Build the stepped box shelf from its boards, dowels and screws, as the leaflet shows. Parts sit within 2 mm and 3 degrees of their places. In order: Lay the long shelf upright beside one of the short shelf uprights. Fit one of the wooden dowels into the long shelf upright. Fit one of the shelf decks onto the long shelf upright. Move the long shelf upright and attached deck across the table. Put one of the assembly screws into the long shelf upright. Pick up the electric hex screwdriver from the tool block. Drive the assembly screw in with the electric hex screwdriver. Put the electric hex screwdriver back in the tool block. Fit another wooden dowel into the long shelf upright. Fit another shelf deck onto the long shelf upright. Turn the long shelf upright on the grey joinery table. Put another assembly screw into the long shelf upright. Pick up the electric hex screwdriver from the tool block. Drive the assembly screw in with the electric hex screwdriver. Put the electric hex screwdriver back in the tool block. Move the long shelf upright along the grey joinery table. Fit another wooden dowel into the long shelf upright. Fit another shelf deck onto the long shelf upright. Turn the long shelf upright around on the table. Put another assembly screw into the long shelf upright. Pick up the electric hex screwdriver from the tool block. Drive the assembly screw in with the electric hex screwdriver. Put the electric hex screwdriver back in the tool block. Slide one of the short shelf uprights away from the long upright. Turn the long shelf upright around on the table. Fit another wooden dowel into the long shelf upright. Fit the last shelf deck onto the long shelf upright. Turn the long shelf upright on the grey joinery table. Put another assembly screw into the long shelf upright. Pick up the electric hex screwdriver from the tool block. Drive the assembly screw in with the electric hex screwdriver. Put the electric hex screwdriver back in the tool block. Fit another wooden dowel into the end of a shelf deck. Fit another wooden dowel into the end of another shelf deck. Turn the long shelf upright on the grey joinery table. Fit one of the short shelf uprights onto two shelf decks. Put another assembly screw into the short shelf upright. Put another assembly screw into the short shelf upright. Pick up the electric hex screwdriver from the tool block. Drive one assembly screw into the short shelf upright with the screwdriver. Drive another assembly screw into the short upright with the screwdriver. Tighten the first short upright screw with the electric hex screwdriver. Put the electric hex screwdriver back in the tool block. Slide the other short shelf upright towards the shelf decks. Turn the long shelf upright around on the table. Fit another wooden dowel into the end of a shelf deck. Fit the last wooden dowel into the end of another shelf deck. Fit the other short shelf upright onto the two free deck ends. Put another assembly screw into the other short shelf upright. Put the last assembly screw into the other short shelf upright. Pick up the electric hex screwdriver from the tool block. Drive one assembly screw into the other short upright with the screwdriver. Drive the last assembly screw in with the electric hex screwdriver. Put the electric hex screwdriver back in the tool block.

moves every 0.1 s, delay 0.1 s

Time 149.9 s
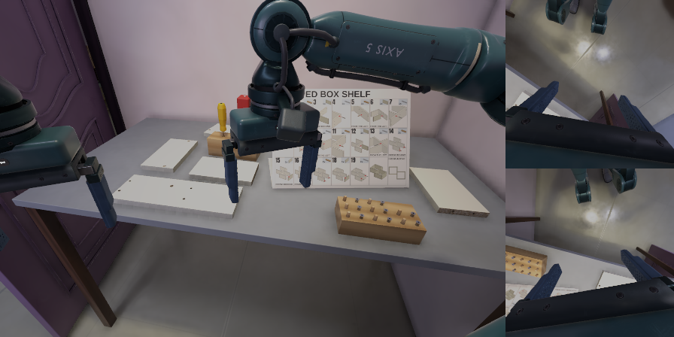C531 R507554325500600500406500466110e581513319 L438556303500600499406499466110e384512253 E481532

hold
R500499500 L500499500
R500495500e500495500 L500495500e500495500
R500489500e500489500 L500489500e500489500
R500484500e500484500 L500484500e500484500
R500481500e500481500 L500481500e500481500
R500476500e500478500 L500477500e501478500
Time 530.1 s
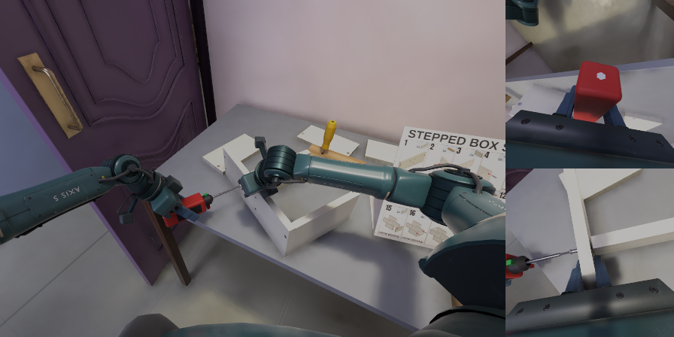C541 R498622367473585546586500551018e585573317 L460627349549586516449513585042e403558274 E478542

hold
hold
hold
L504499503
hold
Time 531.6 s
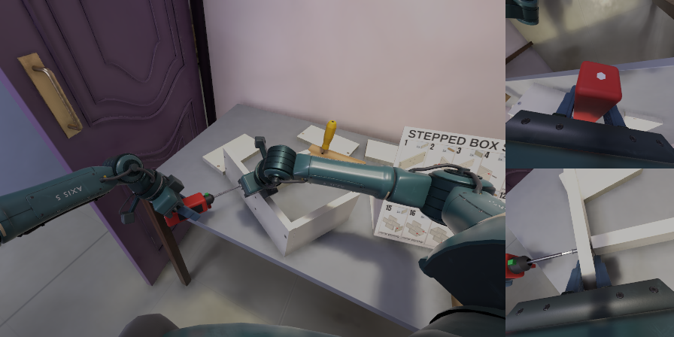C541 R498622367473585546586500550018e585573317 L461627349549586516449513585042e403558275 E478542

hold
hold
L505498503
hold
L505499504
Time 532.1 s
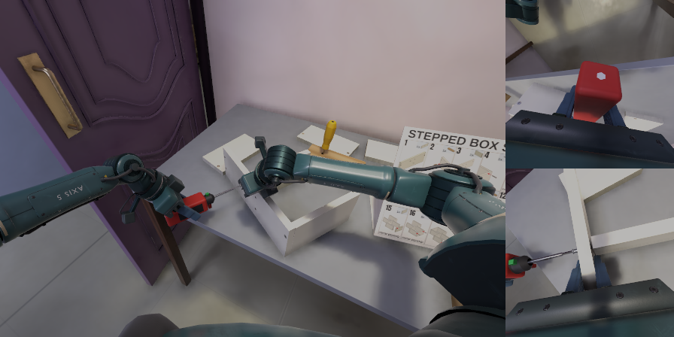C541 R499622367473585546586500550018e585573317 L461627349549585516449513585042e404558275 E478542

L505499504
hold
hold
L505498504
hold
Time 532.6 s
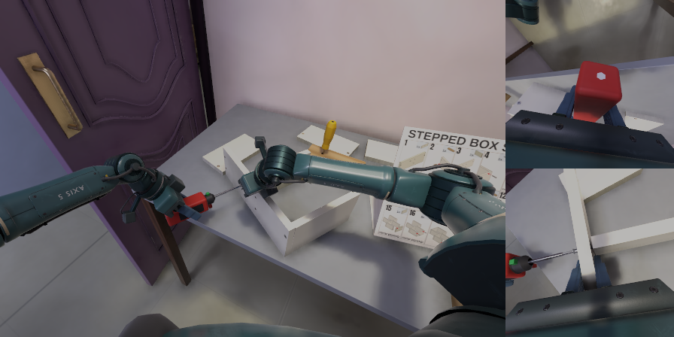C541 R499622367473585546586500550018e585573317 L461627349550585516449513585042e404558275 E478542

L506498504
hold
hold
hold
L506499504
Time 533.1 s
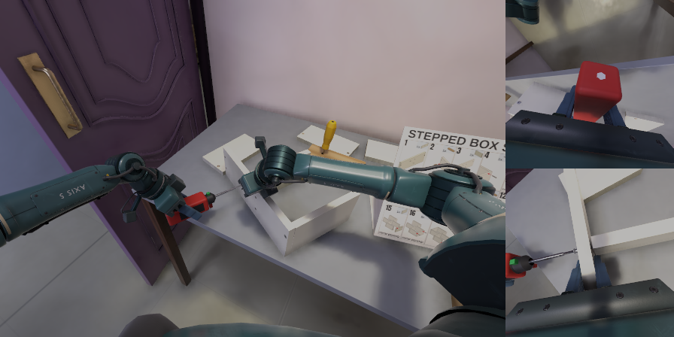C541 R499622368473585546586500550018e585573317 L461627350549585516449514585042e405558275 E478542

hold
hold
hold
L506498504
hold
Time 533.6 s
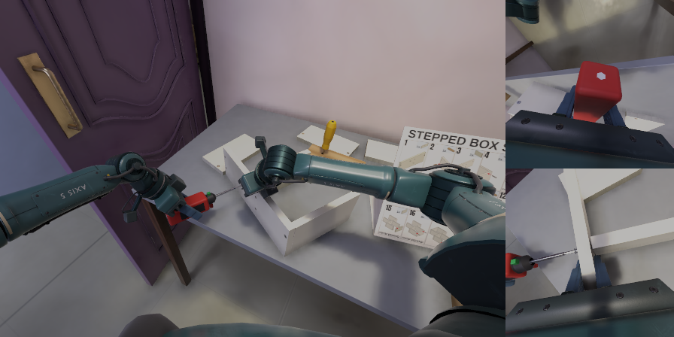C541 R499622368473585546586500550018e585573317 L462627350550585516449514585042e405559276 E478542

hold
hold
L506498504
L507498504
hold
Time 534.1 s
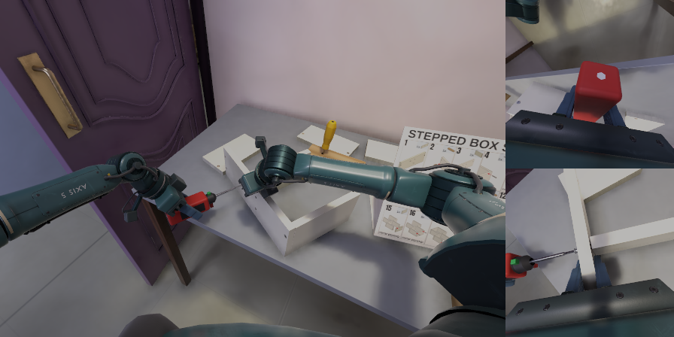C541 R499622368473585546587500550018e585573317 L462627350549586516449514585042e405558276 E478542

L507498504
hold
L507498504
hold
L508498505
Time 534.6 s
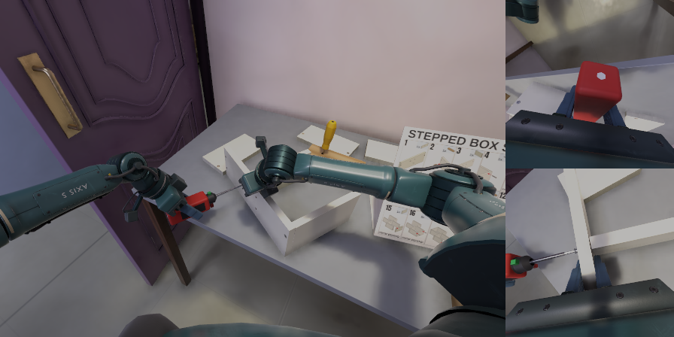C541 R499622368473585546587500550018e585573317 L462627350549586516449514585042e405558276 E478542

hold
hold
hold
L508498504
L508498504
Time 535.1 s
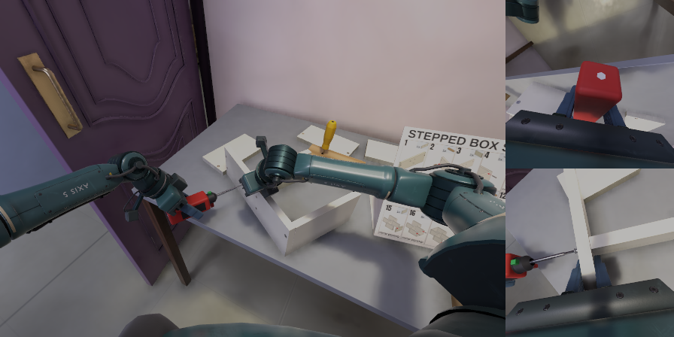C541 R499622368473585546587500550018e585573317 L462627350549586516449514585042e406558276 E478542

hold
L509498505
hold
hold
L509498505
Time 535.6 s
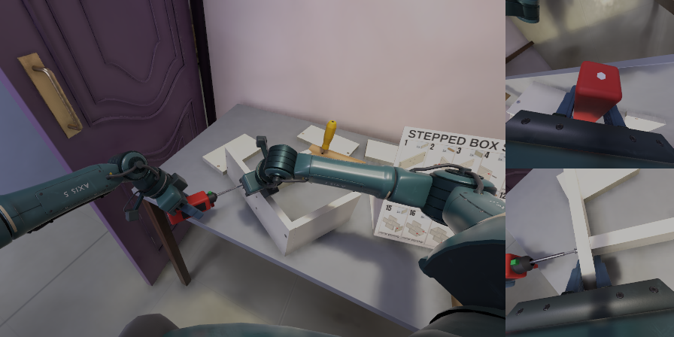C541 R499622368473585546587500549018e585573317 L462627350549586515449514585042e406559276 E478542

hold
L509498505
hold
L509498504
hold
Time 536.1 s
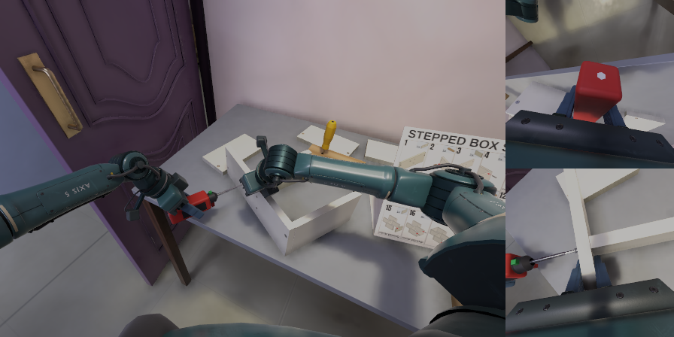C541 R500622368474585546587500549018e585573317 L463627351549586516449513585042e406558276 E478542

L510498504
hold
hold
hold
L508497503
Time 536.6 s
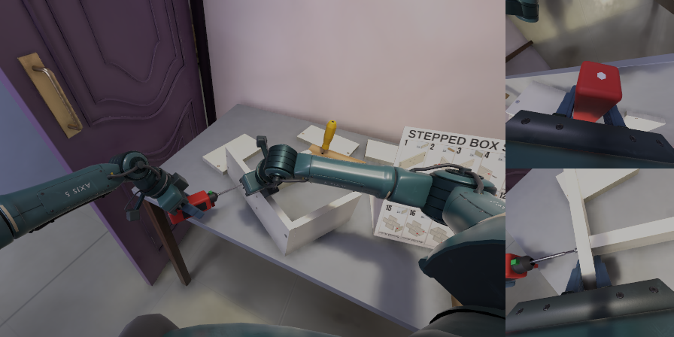C541 R500622368474585546587500549018e585573317 L463627351549585516449514585042e406559276 E478542

L507497503
L505498502
L504498501
R490500493 L503498501
L503497501
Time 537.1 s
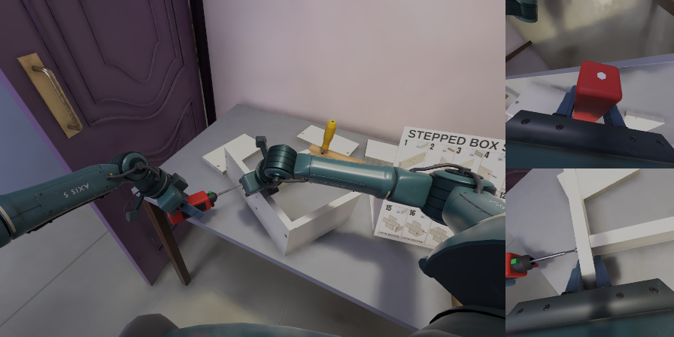C541 R499622368473585546587500550018e585573317 L462627350549586517448513585042e405558276 E478542

hold
hold
L504498503
hold
hold
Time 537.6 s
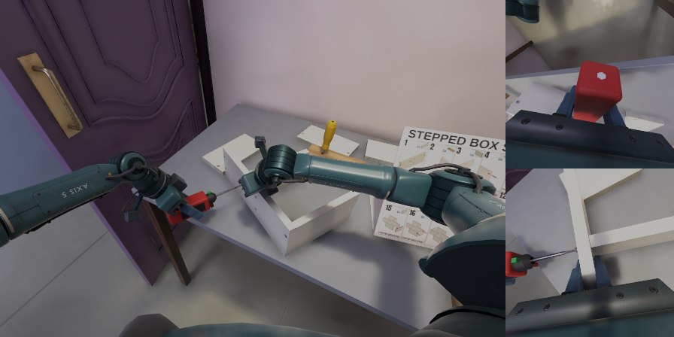C541 R499622367473585546586500551018e585573317 L462627350549586516448514584042e405558276 E478542

hold
hold
hold
hold
L504498503
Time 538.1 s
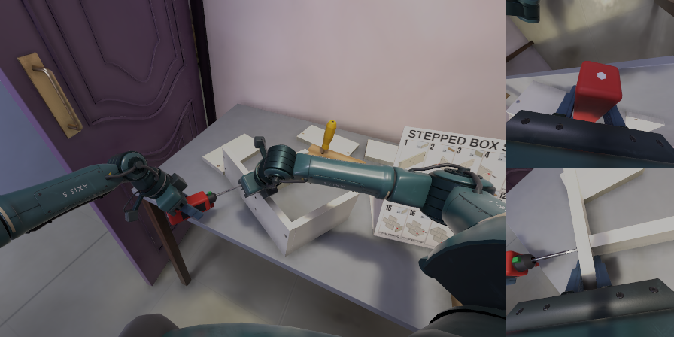C541 R498622367472585546586500552018e585573317 L462627350549586515448515584042e406558276 E478542

hold
hold
hold
hold
hold
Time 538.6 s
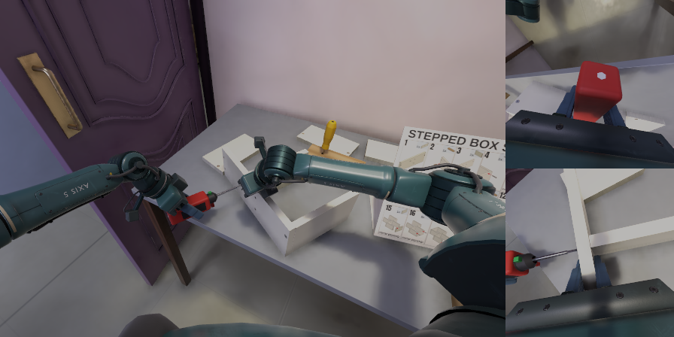C541 R498622367472585546586500552018e585573317 L462627350549586515448515584042e406558276 E478542

L504497503
hold
L505498503
L505498504
hold
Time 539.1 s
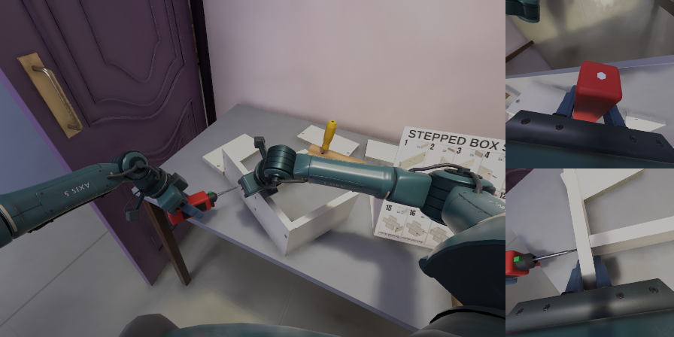C541 R498622367472585546586500552018e585573317 L463627350549586515448515584042e406558276 E478542

hold
L505498503
hold
hold
hold
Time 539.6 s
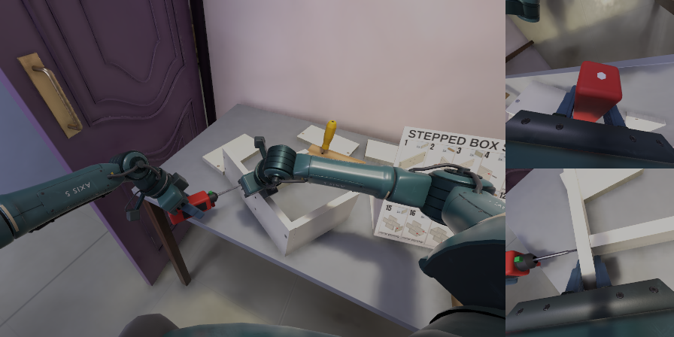C541 R498622367473585546586500551018e585573317 L463627351549586515448515584042e406559276 E478542

hold
L505497503
hold
hold
L505498504
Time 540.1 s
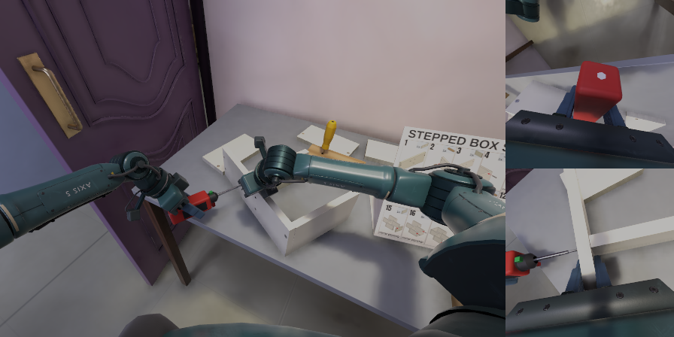C541 R498622367473585546586500551018e585573317 L463627351549586515448515584042e406558276 E478542

hold
hold
hold
hold
L505497503
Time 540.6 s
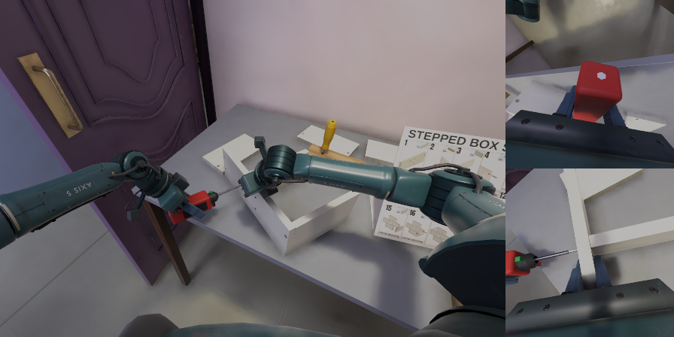C541 R498622367473585546586500551018e585573317 L463627351549586515449515584042e407559277 E478542

hold
L505498503
L505498504
hold
hold
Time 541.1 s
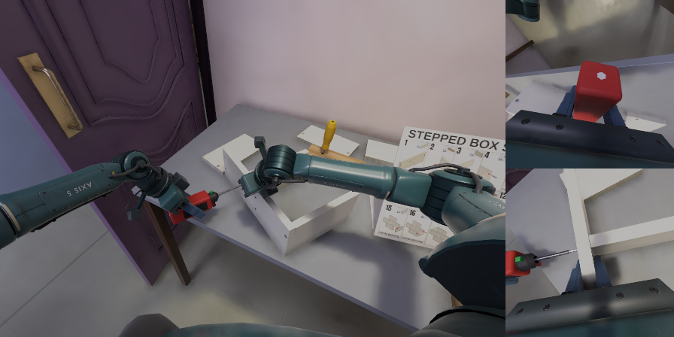C541 R498622367473585546586500551018e585573317 L463627351549586515448515584042e407559277 E478542

hold
hold
L505498503
hold
hold
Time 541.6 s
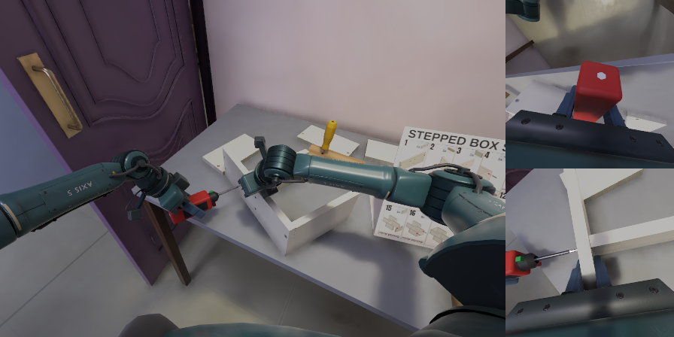C541 R498622367473585546586500551018e585573317 L463627351549586515448515584042e407559277 E478542

L505497503
hold
hold
L505498504
hold
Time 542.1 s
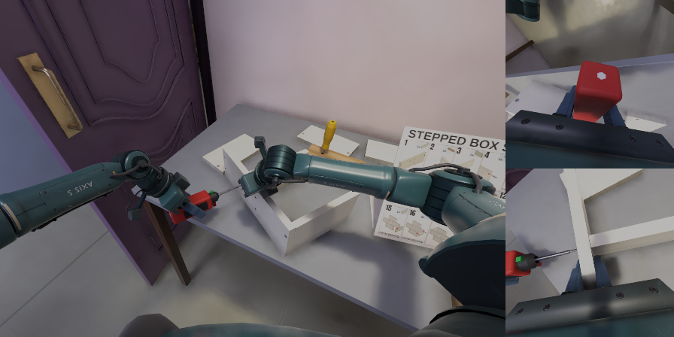C541 R498622367473585546586500551018e585573317 L464626351549586515448515584042e407558277 E478542

hold
hold
hold
hold
hold
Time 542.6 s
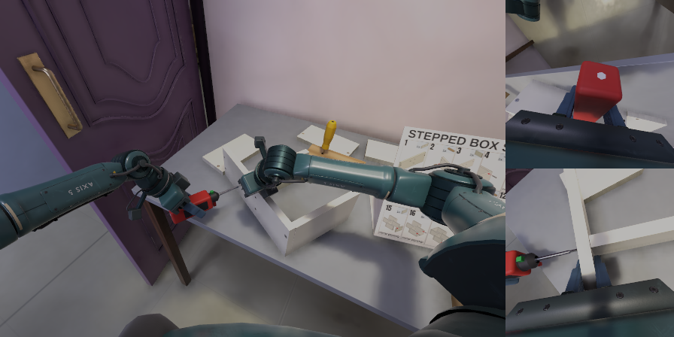C541 R498622367473585546586500551018e585573317 L464627351549586515448515584042e407559277 E478542

hold
hold
L505498503
hold
hold
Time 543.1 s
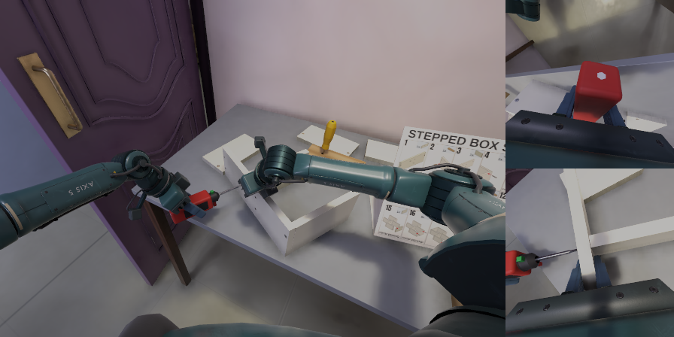C541 R498622367473585546586500551018e585573317 L464627351549586515448515584042e407559277 E478542

hold
hold
hold
L505498503
hold
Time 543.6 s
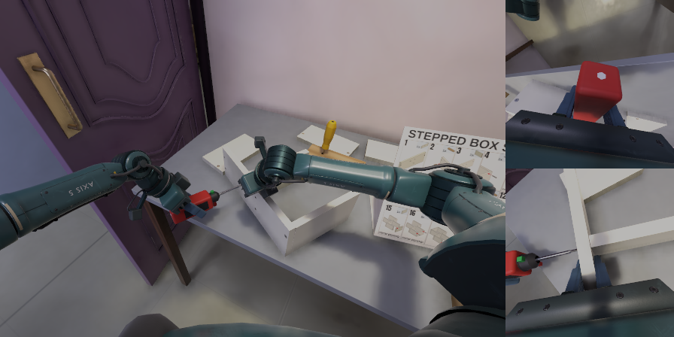C541 R498622367473585546586500551018e585573317 L464627351549586515448515584042e407559277 E478542

hold
L505498504
hold
hold
hold
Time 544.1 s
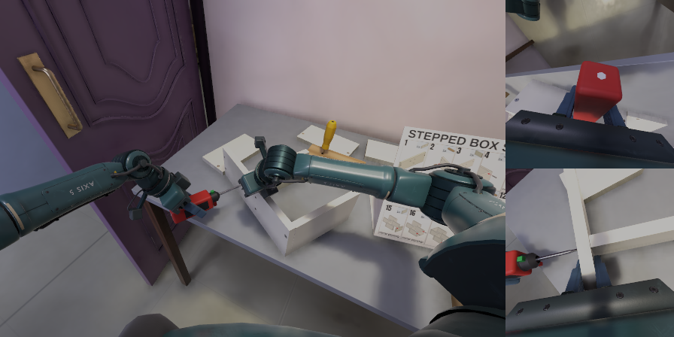C541 R498622367473585546586500551018e585573317 L464627351550586515448515584042e408559277 E478542

hold
hold
hold
hold
hold
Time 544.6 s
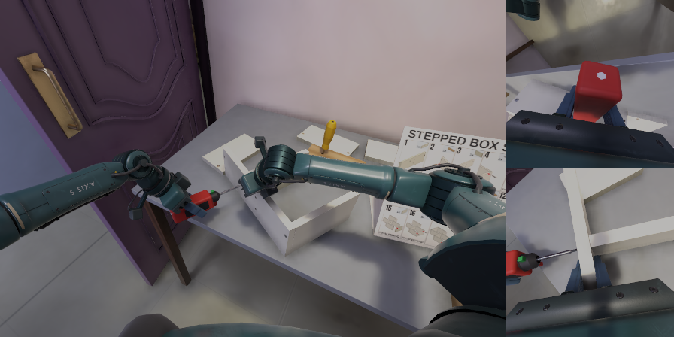C541 R498622367473585546586500551018e585573317 L464627351550586515448515584042e408559277 E478542

hold
L505498503
hold
hold
hold
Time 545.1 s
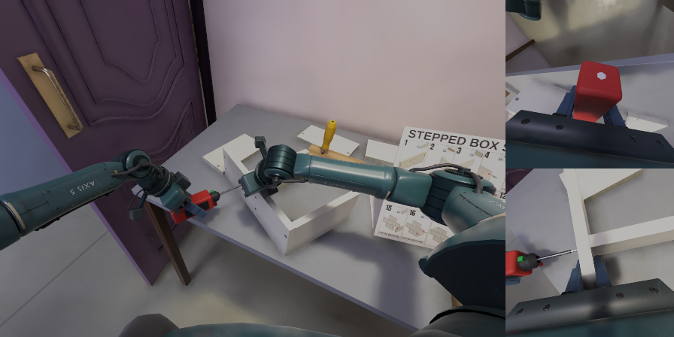C541 R498622367473585546586500551018e585573317 L464627351550585514448516584042e408559277 E478542

hold
hold
hold
hold
L505498504
hold
hold
R493500495
hold
hold
hold
hold
R492500495 L506498504
R492500494499497501500
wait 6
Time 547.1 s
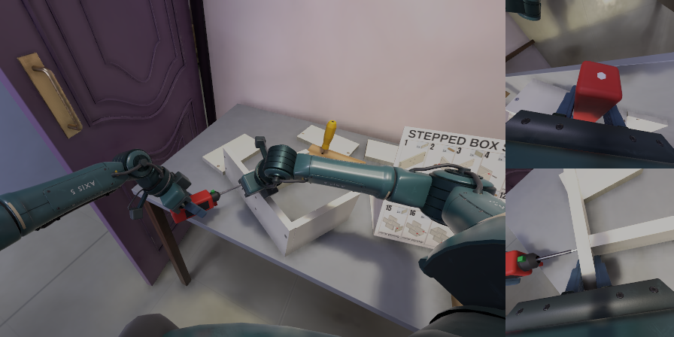C541 R499622367473585546586500551018e585573317 L464627351550586515448516584042e408559277 E478542

hold
R494500496500498501500 L504498503
R496500496500499500500 L502498502
R497500498 L500498501
R499500499500500499500 L499498500
L499497500503501501500
L500497501502502500500
